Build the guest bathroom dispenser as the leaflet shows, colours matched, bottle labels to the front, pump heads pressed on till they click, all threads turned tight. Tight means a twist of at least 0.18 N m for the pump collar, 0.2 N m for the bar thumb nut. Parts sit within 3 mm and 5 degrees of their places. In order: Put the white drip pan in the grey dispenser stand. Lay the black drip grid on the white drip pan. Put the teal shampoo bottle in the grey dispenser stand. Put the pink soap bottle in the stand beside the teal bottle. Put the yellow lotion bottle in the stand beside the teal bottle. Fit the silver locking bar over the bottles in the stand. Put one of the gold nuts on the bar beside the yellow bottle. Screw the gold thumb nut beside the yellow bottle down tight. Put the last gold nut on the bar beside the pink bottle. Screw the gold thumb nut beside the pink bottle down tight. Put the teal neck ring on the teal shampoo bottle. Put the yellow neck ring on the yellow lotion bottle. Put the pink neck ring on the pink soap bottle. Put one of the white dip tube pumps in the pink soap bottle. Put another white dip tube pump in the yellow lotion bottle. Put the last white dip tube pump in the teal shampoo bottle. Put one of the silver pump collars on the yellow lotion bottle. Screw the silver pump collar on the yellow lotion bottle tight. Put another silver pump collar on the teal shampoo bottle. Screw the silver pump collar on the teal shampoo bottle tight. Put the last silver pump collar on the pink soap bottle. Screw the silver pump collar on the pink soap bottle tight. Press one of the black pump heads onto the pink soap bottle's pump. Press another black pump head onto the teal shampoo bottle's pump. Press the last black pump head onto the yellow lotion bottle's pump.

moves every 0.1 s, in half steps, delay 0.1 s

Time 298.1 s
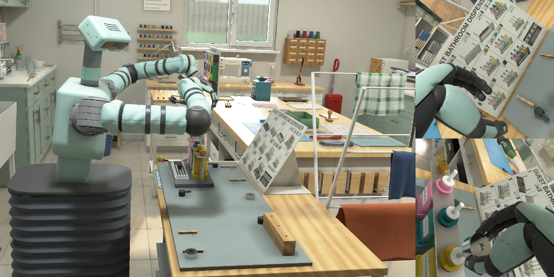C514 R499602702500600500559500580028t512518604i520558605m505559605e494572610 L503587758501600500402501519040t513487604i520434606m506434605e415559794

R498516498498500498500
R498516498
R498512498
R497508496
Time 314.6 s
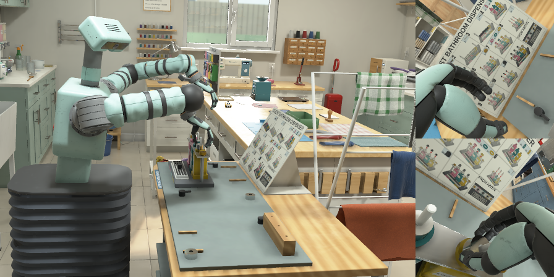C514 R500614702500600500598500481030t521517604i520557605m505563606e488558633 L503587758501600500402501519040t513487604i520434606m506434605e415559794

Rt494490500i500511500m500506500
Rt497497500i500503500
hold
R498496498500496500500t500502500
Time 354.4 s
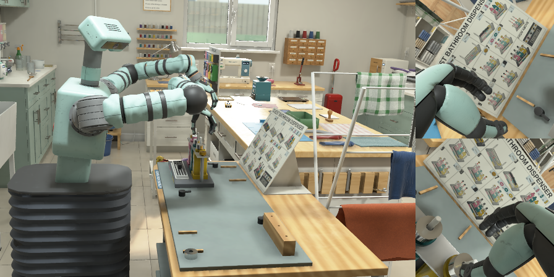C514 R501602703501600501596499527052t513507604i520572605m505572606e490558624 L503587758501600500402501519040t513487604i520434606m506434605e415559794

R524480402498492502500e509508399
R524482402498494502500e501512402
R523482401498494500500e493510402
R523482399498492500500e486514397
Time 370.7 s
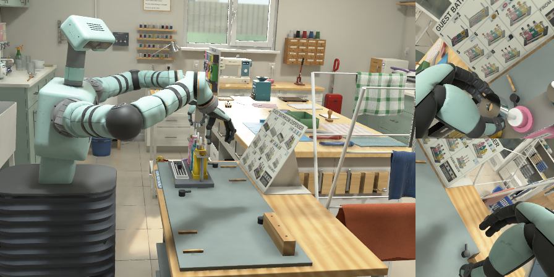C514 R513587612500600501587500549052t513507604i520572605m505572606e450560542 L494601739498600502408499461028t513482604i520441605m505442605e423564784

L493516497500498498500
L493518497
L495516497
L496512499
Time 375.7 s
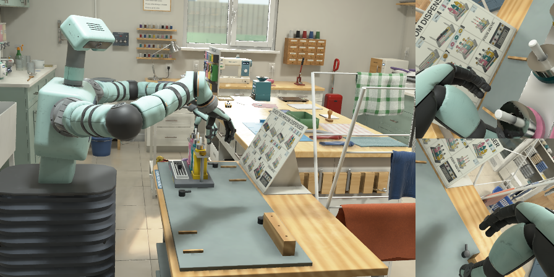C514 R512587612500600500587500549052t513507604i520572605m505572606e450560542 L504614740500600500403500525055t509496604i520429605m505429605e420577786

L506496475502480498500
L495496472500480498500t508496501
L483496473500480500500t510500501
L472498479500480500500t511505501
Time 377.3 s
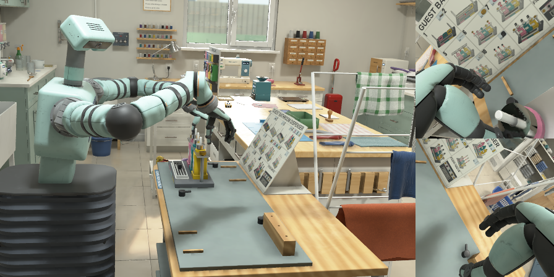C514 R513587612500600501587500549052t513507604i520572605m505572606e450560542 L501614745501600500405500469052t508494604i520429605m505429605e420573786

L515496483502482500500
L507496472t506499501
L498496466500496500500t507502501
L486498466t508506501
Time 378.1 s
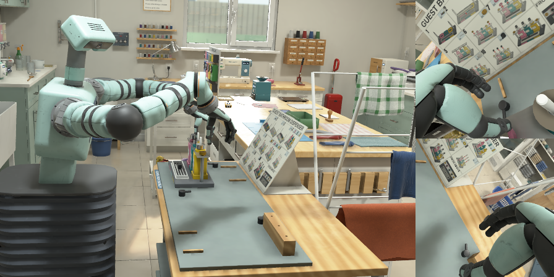C514 R513587612500600501587500549052t513507604i520572605m505572606e449560542 L500614737500600500409500459049t518490605i520429605m505429605e427573782

L476498523t496504500
L486498527t496498500
L495498529t497496500
L507498527
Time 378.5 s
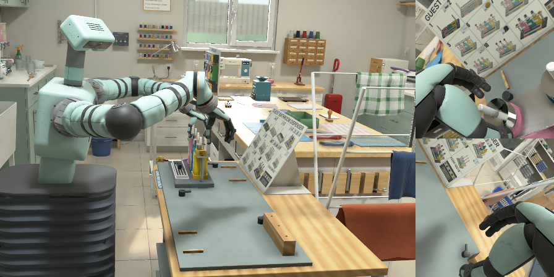C514 R512587612500600501587500549052t513507604i520572605m505572606e450560542 L496614742500600500409500460056t514497604i520429605m505429605e422572785

L518498523t499495500
L525496514t499494500
L529496503t501493500
L529498489t503492500
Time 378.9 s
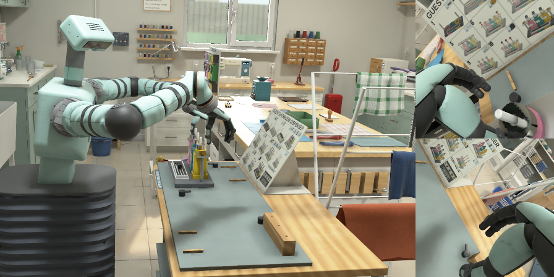C514 R512587612500600501587500549052t513507604i520572605m505572606e450560542 L500614746500600500408500460055t509496604i520429605m505429605e421572786

L524498477t505493501
L513496467t506496501
L500496464t507500501
L486498466t508504501
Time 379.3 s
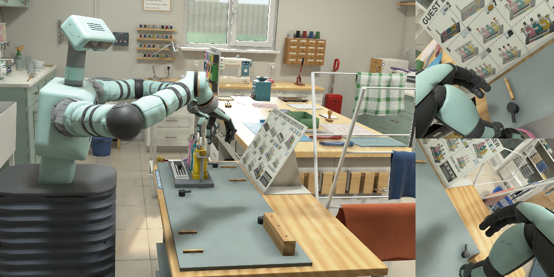C514 R513587612500600500587500549052t513507604i520572605m505572606e450560542 L505614742500600500408500460043t509484604i520429605m505429605e426574782

L474498470t507508501
L467498483t504511500
L465498496t500512500
L465498508t496511500
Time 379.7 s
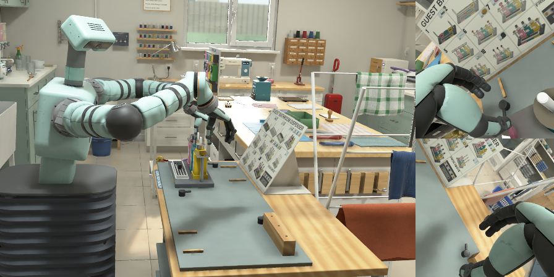C514 R513587612500600501587500549052t513507604i520572605m505572606e449560542 L500614737500600500409500460046t520488605i520429605m505429605e427573782

L471498519t495507500
L482498527t495501500
L496498533t497498500
L509496531t498497500
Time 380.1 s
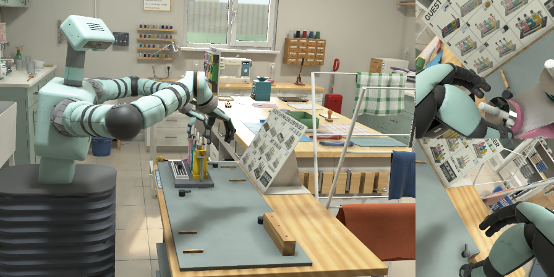C514 R512587612500600501587500549052t513507604i520572605m505572606e450560542 L495614742500600500409500460055t514496605i520429605m505429605e421572785

L519496525t499497500
L527496516
L533498502t501496500
L530498487
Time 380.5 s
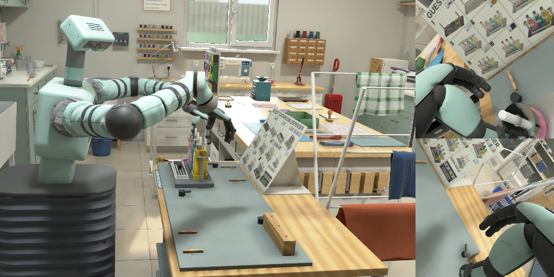C514 R512587612500600501587500549052t513507604i520572605m505572606e450560542 L500614747500600500408500460053t511495604i520429605m505429605e420572786

L524496475
L515496467t504499500
L501496461t506501500
L483496462t506505500
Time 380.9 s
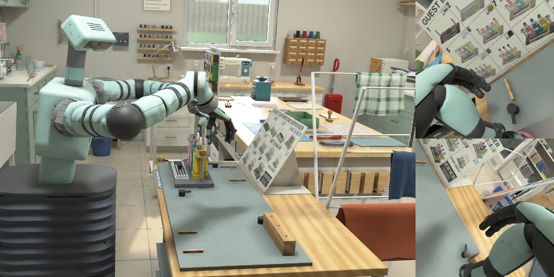C514 R513587612500600500587500549052t513507604i520572605m505572606e450560542 L506614742500600500408500460046t510487604i520429605m505429605e427574782

L472498470t505507500
L465498484t502508500
L459498497t499507500
L459498509t497503500
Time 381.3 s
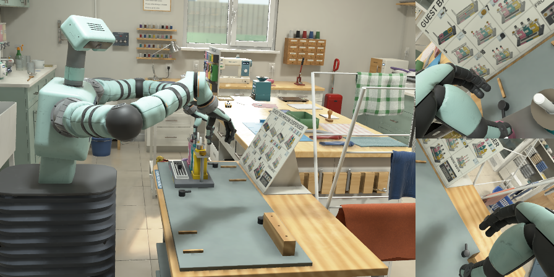C514 R512587612500600501587500549052t513507604i520572605m505572606e449560542 L499614736500600500408500460052t516494604i520429605m505429605e426573783

L464498516t497500500
L475498510500500500500
L486498502
L493496497t499499500
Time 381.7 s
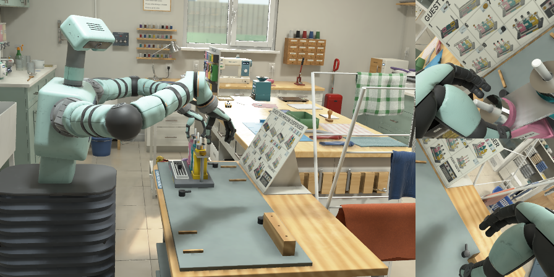C514 R512587612500600501587500549052t513507604i520572605m505572606e450560542 L494614739501600500409501460053t513494604i520429605m505429605e422572785

hold
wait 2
Lt500496500i500503500m500503500
L498496500t500494500i500505500m500505500
L500498500
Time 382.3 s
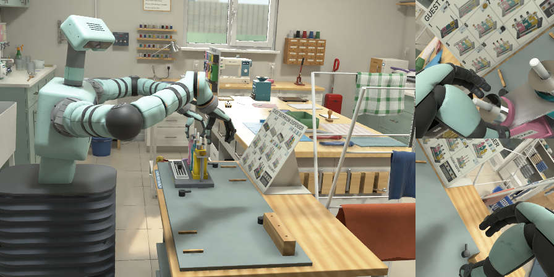C514 R513587612500600501587500549052t513507604i520572605m505572606e450560542 L493614738500600500409500460051t513493604i520429605m505429605e421571785

Lt500495500i500505500m500505500
Lt500496500i500505500m500505500
L496498501t500496500i500505500m500505500
Lt500496500i500505500m500505500
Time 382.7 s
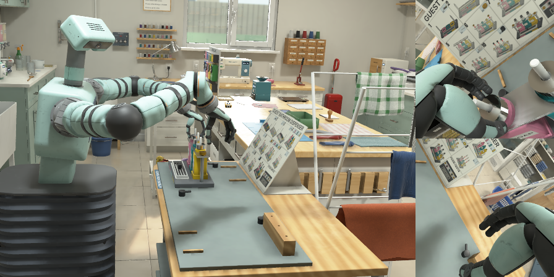C514 R513587612500600501587500549052t513507604i520572605m505572606e450560542 L494614738500600500409500460037t513486604i520436605m505436605e422572785

Lt500496500i500505500m500505500
Lt500496500i500505500m500505500
L498496500500504500500t500501500i500506500m500499500
L498496500500528500500t500493499i499503499m500502499
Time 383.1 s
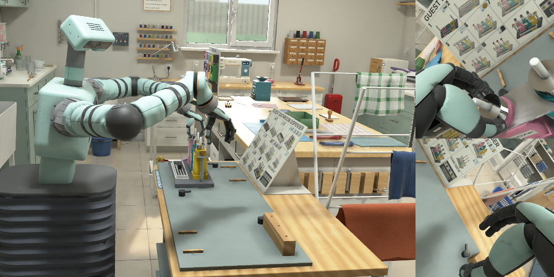C514 R513587612500600501587500549052t513507604i520572605m505572606e450560542 L493614738500600500409500460031t513484604i521441606m505440605e421572785

L498498500500550500500t501485497i499506498m500506498
L498498500500538498500t501478494i498508497m500509497
L498496500500514498500t500480495
Lt499482496i499510498
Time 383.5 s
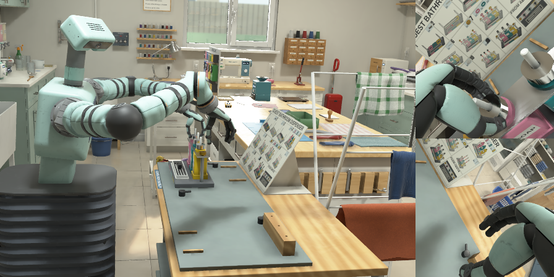C514 R512587612500600501587500549052t513507604i520572605m505572606e450560542 L493614738501600500401501483029t514483604i520441605m505442605e417572787

Lt499481495i499512497m500509497
L498496500500504500500
L498498500500528500500i499511497
L498496500500548500500t498480495
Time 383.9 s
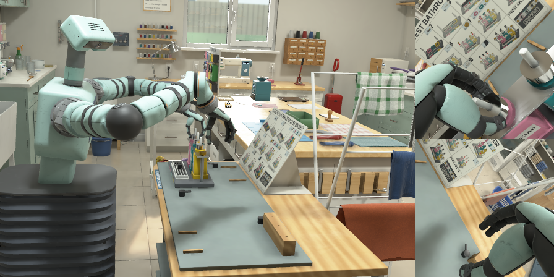C514 R513587612500600501587500549052t513507604i520572605m505572606e450560542 L494614738501600500401501485028t515482604i520441605m506442605e416572788

L498496500500534500500
L498496500500512498500
hold
L498496498500502500500
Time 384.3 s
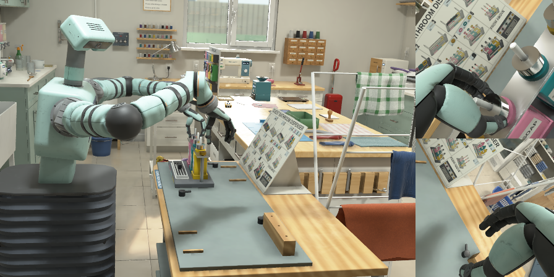C514 R513587612500600501587500549052t513507604i520572605m505572606e450560542 L494614739501600500400501508028t516483604i520441605m505443605e413573789

Lt495480495m500507498
hold
L498496500500504500500
L498498500500518500500t494480495
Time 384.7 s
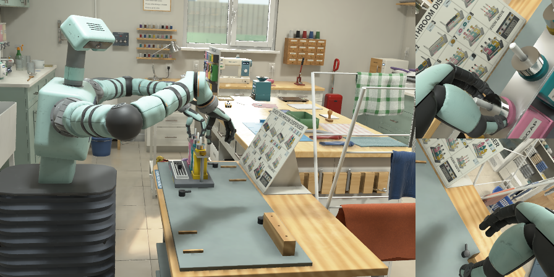C514 R513587612500600501587500549052t513507604i520572605m505572606e450560542 L494614738501600500400501509028t516482604i520441605m505443605e413573789

L498498498500530500500
L498496500500524500500
Lt493481494
hold
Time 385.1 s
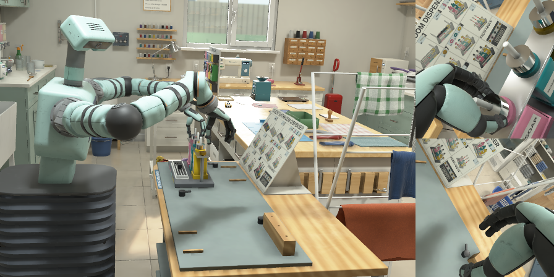C514 R513587612500600501587500549052t513507604i520572605m505572606e450560542 L494614738500600500403500524027t517482605i520441605m505443605e412573789

Lt491481494
L498496498500504500500
L498498500500520500500
L498498500500532500500
L498496500500524500500
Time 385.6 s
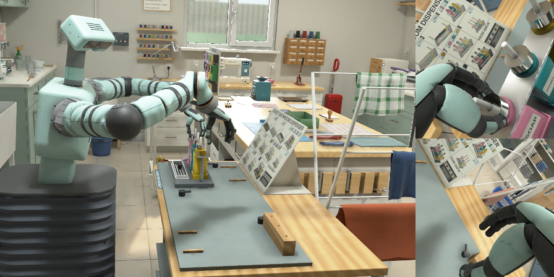C514 R513587612500600501587500549052t513507604i520572605m505572606e450560542 L494614738500600500404500529027t516482604i520441605m505443605e412573790

Lt490481494
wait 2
Lt495490498i500506499m500504499
Lt501500500i500500501m500501500
Lt501501500i500499500m500499500
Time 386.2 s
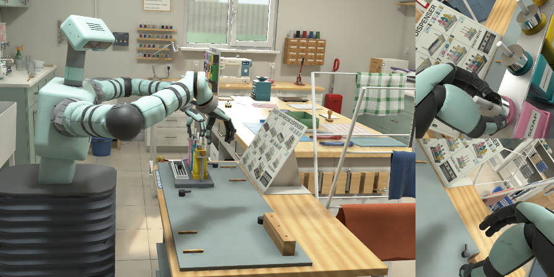C514 R513587612500600501587500549052t513507604i520572605m505572606e450560542 L494614739500600500408500538028t515483604i520440605m505443605e411574790

Lt500501500i500499500m500498500
Lt499501500i500498499m500497500
Lt499502500i500497500m500497500
Lt498508500i500492500m501489500
Lt497510500i500491500m501488500
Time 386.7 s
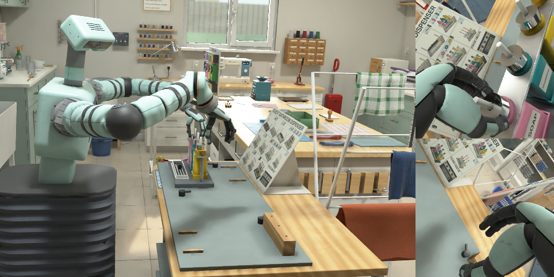C514 R513587612500600501587500549052t513507604i520572605m505572606e450560542 L494614738500600500408500539035t516486605i521437605m504439605e411574790

Lt497507500
Lt498503500m500496500
hold
hold
L498486500
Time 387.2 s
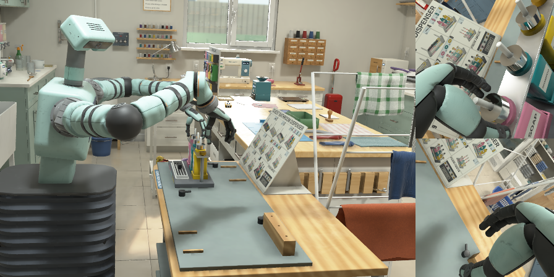C514 R513587612500600501587500549052t513507604i520572605m505572606e450560542 L494614739500600500408500539052t513494605i521429605m505429605e411574790

L498468502
L503460506500504500500
L510462508500512500500
L519476513500522500500
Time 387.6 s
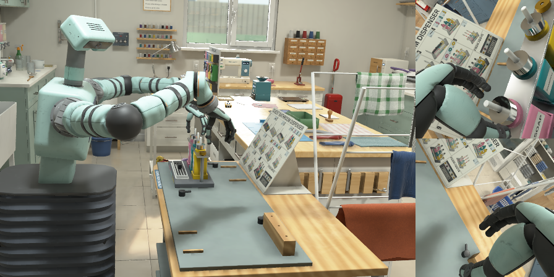C514 R513587612500600501587500549052t513507604i520572605m505572606e450560542 L494609739500600500408500540052t513493605i521429605m505429605e412571789

L527498518500530498500
L530514519500532498500
L530524519500532500500
L530532519500534500500
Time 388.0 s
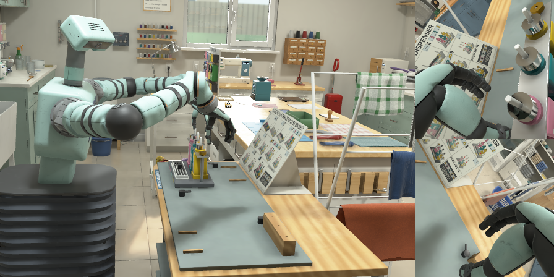C514 R513587612500600501587500549052t513507604i520572605m505572606e450560542 L501609743501600500421501561052t513493605i521429605m505429605e418576787

L530544519502534500500
L530554519502534500500
L532562519502534500500
L532568519502534498500
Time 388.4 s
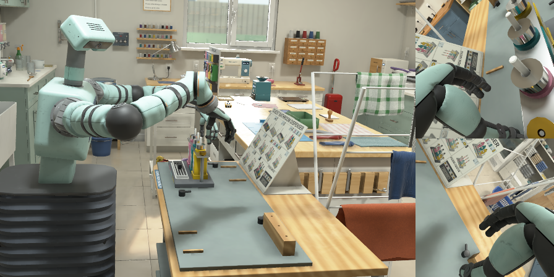C514 R513587612500600501587500549052t513507604i520572605m505572606e450560542 L507618747500600500437500578052t513493605i521429605m505429605e424583783

L530570519502534498500
L525564518502530500500
L520554513502524500500
L514544508502516498500
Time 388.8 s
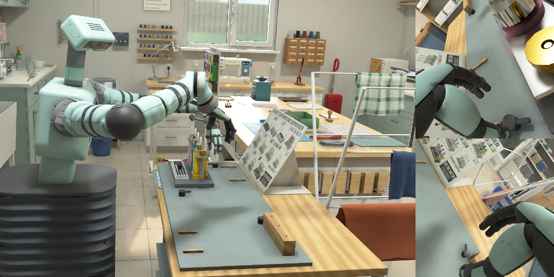C514 R513587612500600501587500549052t513507604i520572605m505572606e450560542 L514634752500600499459501591052t513493605i521429605m505429605e434591773

L505534503
L498522502502502500500
hold
L498498500
